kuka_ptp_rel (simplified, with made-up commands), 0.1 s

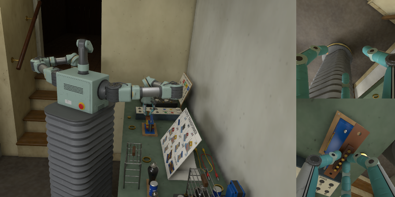R joints 97 61 -102 129 -125 102 97, 383 -283 996, 2 -4 -100, -50 87 -4, 11, tips 0 -19 147, 6 7 145, -10 7 144. L joints 91 74 -83 116 -127 119 1, 398 401 1050, 1 0 -100, 100 0 1, 81, tips 0 48 146, 42 -25 146, -42 -24 147. Torso joints 421. Base. Camera -1159 -1000 1779, 84 39 -36, 45 -89 8

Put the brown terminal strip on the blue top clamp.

R: PTP_REL {A1 0.02, A2 -0.12, A3 -0.29, A4 -0.64, A5 -0.35, A6 -0.06, A7 -0.71}
R: GRIP(0.0)
L: GRIP(80.5)
